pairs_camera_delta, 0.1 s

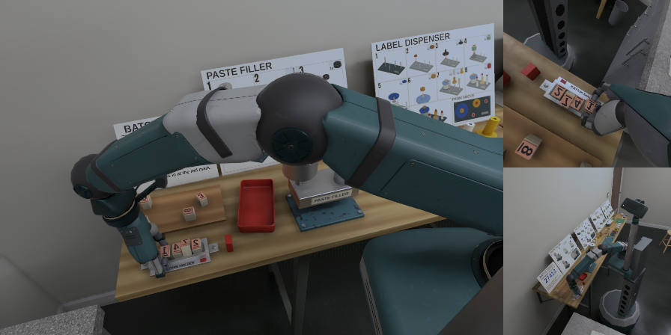R -201 168 651, 12 22 97, 14 96 -24, 0, tips 20 55 116, 25 89 99, 5 41 64. Camera 576, -7 -75 -66

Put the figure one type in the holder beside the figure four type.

position x=+0 y=+1 z=+1 rotation rx=+0.1 ry=+0.0 rz=+0.0 thumb thumb_x=+2 thumb_y=+10 thumb_z=-7 index index_x=-1 index_y=-6 index_z=+0 middle middle_x=+0 middle_y=+0 middle_z=+0
